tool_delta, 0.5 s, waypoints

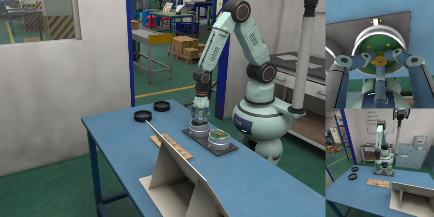R 195 674 1393, 1 100 0, 13 0 99, 18, tips 0 -16 146, 16 8 146, -14 9 146. Base. Camera 749, 0 39 92, 100 0 0

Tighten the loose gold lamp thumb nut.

R500500499500500514485t501524486i467490478m523475478 B500500500
